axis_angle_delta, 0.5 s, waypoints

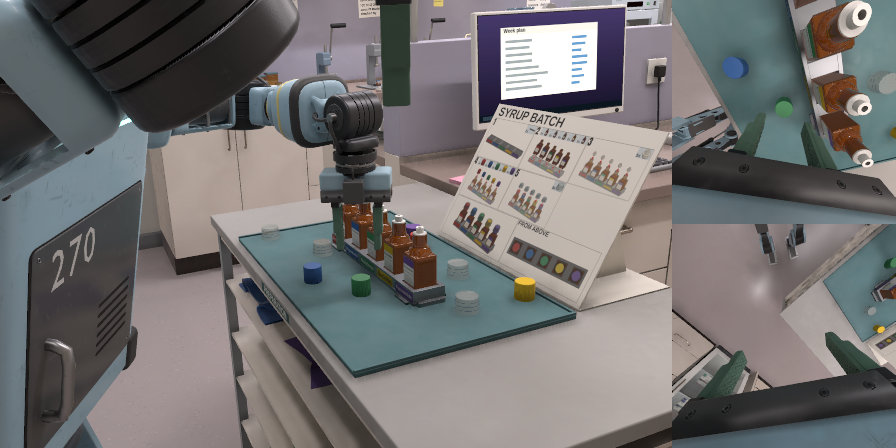R 425 -75 401, 0 0 -100, 0 100 0, 110. L 359 359 102, 1 0 -100, 100 -7 1, 50. Base. Camera 425 -631 457, -10 95 -31, 100 9 -5

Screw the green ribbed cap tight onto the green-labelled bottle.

right position: 0.0 0.0 0.0
left position: 0.1 0.0 -7.1; rotation: -0.36 0.22 0.91 1.2
base: 0.0 0.0 0.0
